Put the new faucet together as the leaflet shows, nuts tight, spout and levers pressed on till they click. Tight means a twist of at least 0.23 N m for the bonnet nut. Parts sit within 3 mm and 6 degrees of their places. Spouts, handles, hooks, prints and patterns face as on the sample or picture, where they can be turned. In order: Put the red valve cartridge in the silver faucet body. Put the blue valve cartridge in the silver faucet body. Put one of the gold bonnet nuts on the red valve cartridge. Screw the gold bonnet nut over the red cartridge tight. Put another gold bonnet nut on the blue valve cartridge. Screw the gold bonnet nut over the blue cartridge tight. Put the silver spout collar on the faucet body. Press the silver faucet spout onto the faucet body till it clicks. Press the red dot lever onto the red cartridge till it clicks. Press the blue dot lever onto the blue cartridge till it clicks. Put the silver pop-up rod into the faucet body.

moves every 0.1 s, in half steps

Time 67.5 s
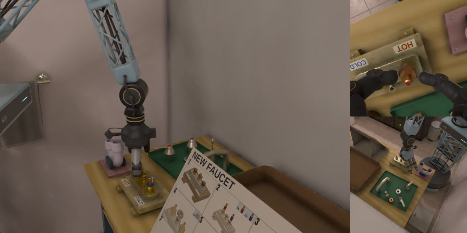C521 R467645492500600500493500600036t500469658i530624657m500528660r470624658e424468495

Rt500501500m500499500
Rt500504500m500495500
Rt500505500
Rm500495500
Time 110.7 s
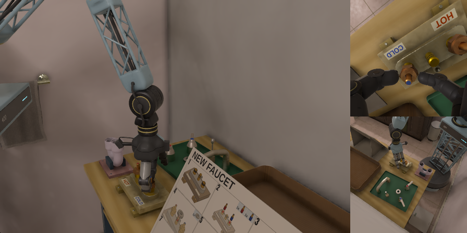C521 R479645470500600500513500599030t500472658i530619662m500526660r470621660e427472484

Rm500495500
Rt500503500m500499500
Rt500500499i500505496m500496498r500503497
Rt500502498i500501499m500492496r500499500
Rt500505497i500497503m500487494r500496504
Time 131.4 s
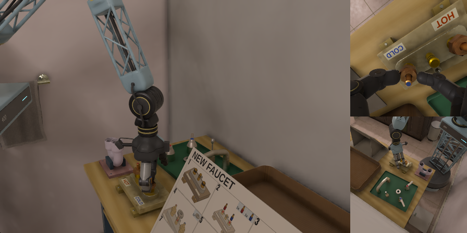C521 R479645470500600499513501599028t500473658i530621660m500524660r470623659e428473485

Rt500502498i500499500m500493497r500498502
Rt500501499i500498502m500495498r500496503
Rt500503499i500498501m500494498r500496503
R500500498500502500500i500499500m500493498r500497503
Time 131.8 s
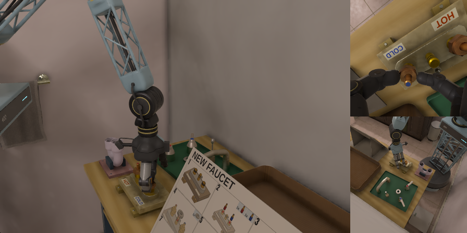C521 R479646470500600499513501599028t500473658i530616664m500524660r470616664e428473485

R500500498500534500500t500504498i500499501m500492497r500499501
R500500498500578500500i500501500m500491497e505504538
R500500500500608500500t500505498i500501499m500490496r500498501
R500500500500618500500i500499501m500489496r500497502e510510561
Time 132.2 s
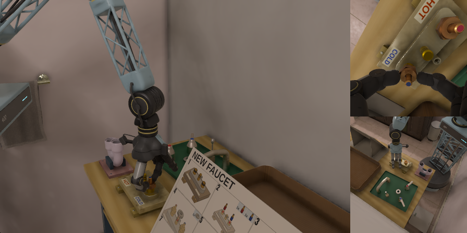C521 R479645470500600500555500584027t500473658i530613666m500524660r470615665e429474491

R500500498500618500500t500506497i500495503m500488495r500497502
R500502498500618502500i500494504m500487494r500493504
R500502498500616502500t500507497r500492505e510518563
R500502498500612500500i500494504r500492505
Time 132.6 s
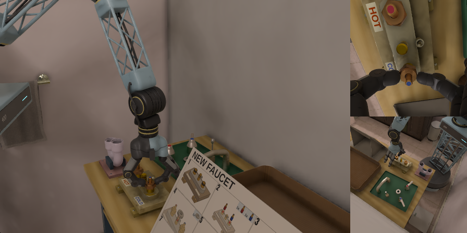C521 R479645469500600500599500514027t500473658i530608670m500524660r470608670e431476503

R500502500498610500500i500494503m500487494r500492505
R500502500498608500500e508524562
R500502500500588500500
R500502500500546500500i500495502r500498501
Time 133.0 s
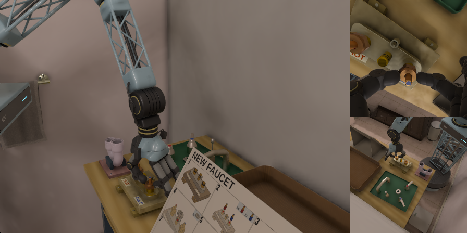C521 R479645469500600500586500449027t500473658i530602673m500523660r470601674e432480514

Ri500494503
hold
Ri500496502r500499500
R500500500t500504498i500499500m500493497
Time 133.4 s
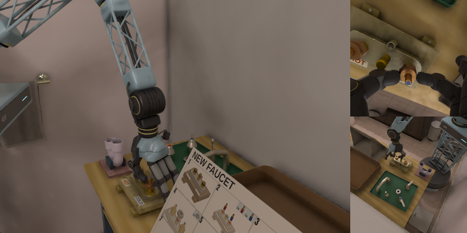C521 R479645469500600500579500439027t500473658i530596676m500523660r470598675e432481515

Rt500501500i500502499m500499500r500501500
Rt500499500m500501500r500501500
R500500500500500500500
R500502500500480500500t500498500m500502500
R500502500500440500500t500498500m500502500e497490474
R500500500500408500500t500496500m500504500
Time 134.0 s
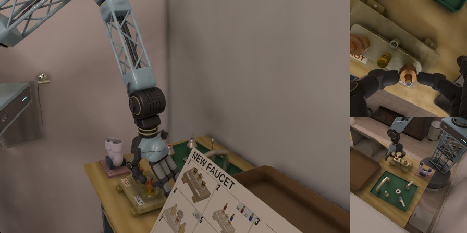C521 R479646469500600500589500454030t500472658i530598675m500525660r470600675e432480513

R498498500500394500500t500497500i500510494r500509494
R500498500502388500500i500517490r500517489
R500498500502386500500i500519488r500519487e493482440
R500500498500384500500i500516489r500515489
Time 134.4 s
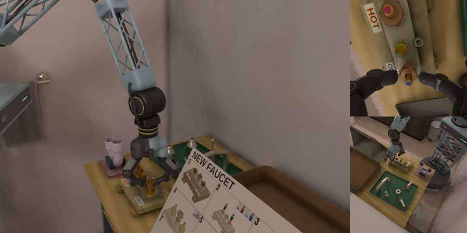C521 R479646469500600500595500531035t500469658i530613666m500528660r470614666e431476501

R500500500500384498500i500511492r500509492
R500500500502384500500i500507494r500506495
R500500498502384500500
R500500500500394500500i500503498r500502498e493494452
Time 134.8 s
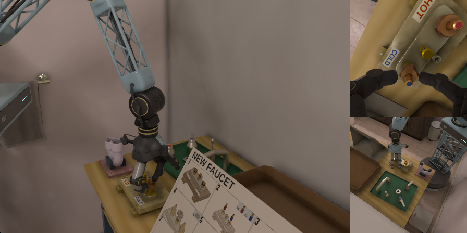C521 R479646469500600500540500592036t500469658i530622660m500528660r470624657e429474488

R500498500500436500500i500504496
R500498500500478500500i500502498
Ri500501499
hold
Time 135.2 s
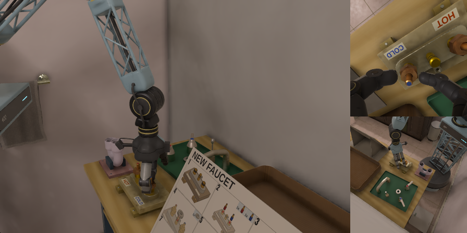C521 R479646469500600500512500599036t500469658i530625657m500528660r470624657e428473485

Rt500503500m500498500
Rt500506500m500495500
Rt500505500m500495500
Rt500504500m500495500
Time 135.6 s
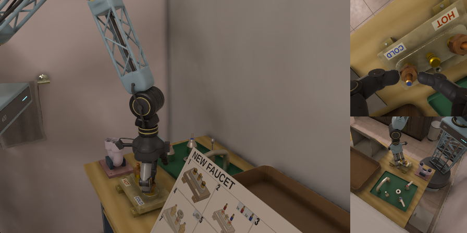C521 R479646469500600500513500599029t500473658i530625657m500525660r470624657e428473485

Rt500503500m500500499
hold
Rt500501499i500499501m500494498r500499501
Rt500505496i500494505m500486494r500496504
Rt500509494i500493506m500479490r500493506
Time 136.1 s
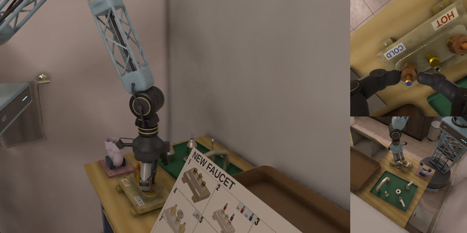C521 R479646470500600500513500599027t500474658i530622660m500524660r470623659e428473485

Rt500511493i500492506m500478489r500492506
R500500498500508500500t500512493i500492506m500478489r500492506
R500500498500544500500i500492506r500492506
R500500498500582500500i500492505r500492505
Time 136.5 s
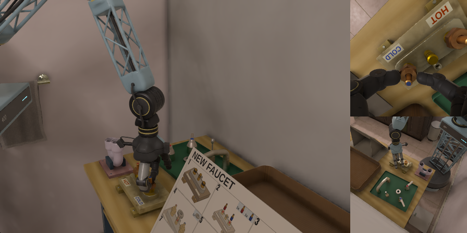C521 R479646470500600500532500595027t500474658i530612667m500524660r470613666e429473486

R500500498500602500500i500492505r500492505e508506553
R500500500500600500500i500492505r500492505
R500500500498582500500i500492505r500492505
R500502498498564500500i500492505r500492505
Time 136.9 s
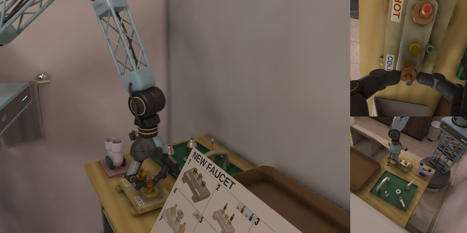C521 R479645469500600500580500560026t500474658i530604672m500524660r470604672e430475496

R498502498500556500500t500513493i500493504r500491504
R498500498500554500500
R498500500500552502500
R498500500500552502500
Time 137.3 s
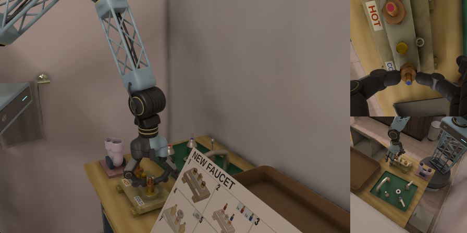C521 R479645469500600500598500520024t500475658i530597676m500522660r470595676e431476502

R498500500500554500500e504510534
R498502500500554500500
R498502500500552500500
R498500502500552500500
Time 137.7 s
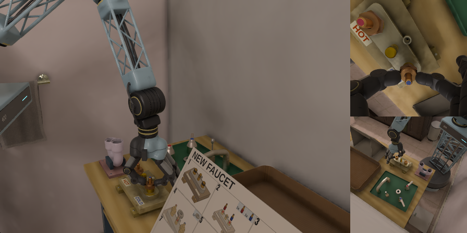C521 R479645469500600500598500482024t500475658i530597676m500522660r470595676e432478508

R498500502500554500500
R500502502498554500500
R500502502500552500500
R500500502500548500500e504516530
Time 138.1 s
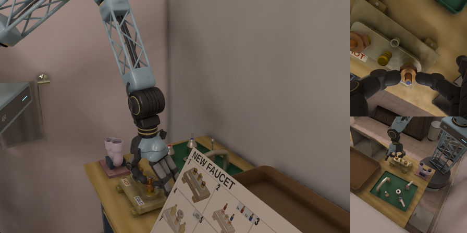C521 R479645469500600500584500446024t500475658i530597676m500522660r470595676e432480513

R500502500500530500500
hold
hold
R500500502t500509496m500485494
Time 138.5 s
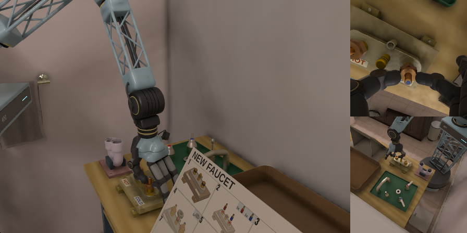C521 R479645469500600500579500438024t500475658i530597676m500522660r470595676e432481516

Rt500503499m500495499
Rt500499500m500501500
R500502502500492500500
R500502502500456500500t500498500
R500500500500418500500m500502500
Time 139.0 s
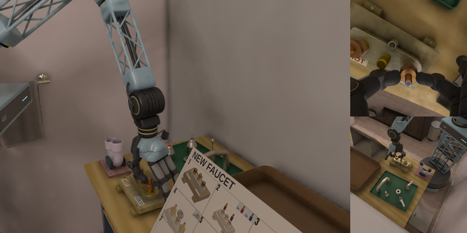C521 R479646469500600500585500448026t500474658i530597676m500523660r470595676e432480514

R500498498500396500500t500496500i500502499m500504500r500502499
R500500498500390500500t500494500i500511494m500505500r500512494e493482444
R500500500500386500500t500495500i500516490m500505500r500520489
R498500500500386500500t500498500i500516490m500503500r500517490
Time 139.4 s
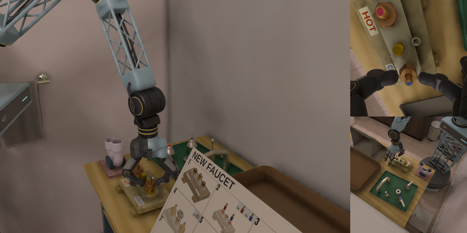C521 R479646469500600500597500523036t500469658i530606671m500528660r470605671e431476503

R500498500500418500500i500514490m500501500r500515490
R500498500500462500500i500512490r500511491
Ri500509493m500499500r500509493
Ri500506495
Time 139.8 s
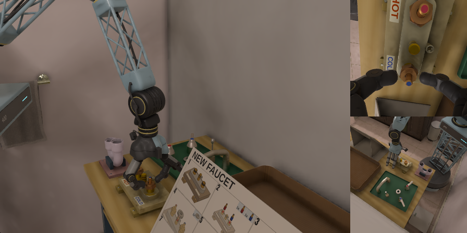C521 R479645469500600499582500557037t500469658i530622659m500529660r470622659e430475497

Rr500503498
hold
Rt500502500m500498500
Rt500505500m500495500
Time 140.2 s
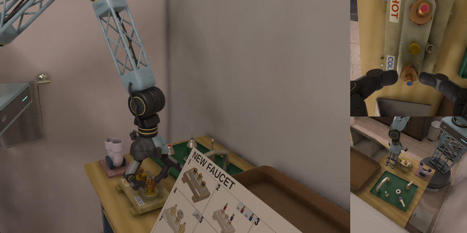C521 R479646469500600500582500557035t500470658i530625657m500528660r470625657e430475497

hold
Rt500504500m500495500
Rt500503500m500495500
Rm500501500
Rt500499500m500499500
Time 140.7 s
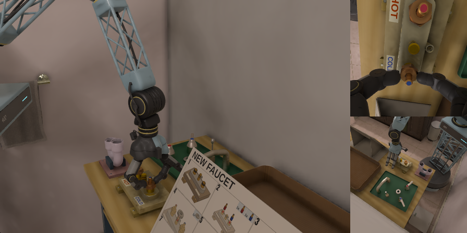C521 R479645469500600500582500557027t500474658i530625657m500524660r470625657e430475497

Rt500503498i500497503m500491496r500498502
Rt500508496i500493506m500483492r500494505
Rt500511494i500493506m500478489r500491508
R498500500500506500500i500492506r500492507
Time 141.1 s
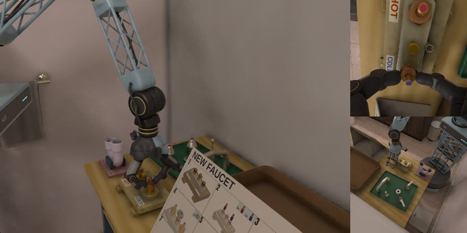C521 R479645469500600500582500557024t500475657i530619662m500522660r470619662e430475497

R498500498500528500500t500512494i500492506m500479489r500492506
R498500498500548500500i500492506r500492506e505506526
R498500498500558500500i500492505
R498502500500558500500i500492505r500498501
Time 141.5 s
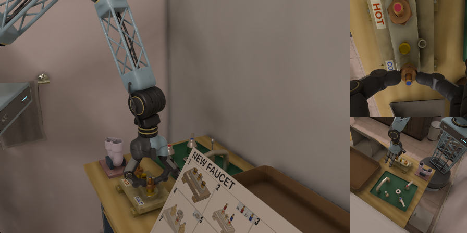C521 R479645469500600500596500527024t500475657i530608669m500522660r470609670e431476501

R498502500500560500500i500493504
R500502500500560500500i500492504e505512536
R500502500500560500500r500497502
R500502498500558500500i500494503r500495503
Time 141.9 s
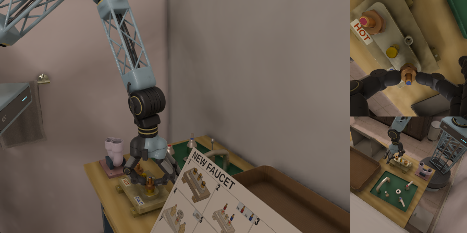C521 R479645469500600500599500485024t500475658i530600674m500522660r470607671e431478508

R500502498500558500500i500494503
R500502498500560500500
R500502500500560500500e505516536
R500502500500552500500m500479489r500498501
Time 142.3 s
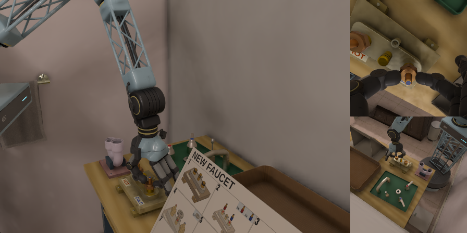C521 R479645469500600500587500451024t500475658i530595676m500522660r470603673e432480514

R500502500500532500500
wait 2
Rt500511494m500481490r500498501
R500500500t500505497m500491496r500499500
Rt500499500m500499500r500501500
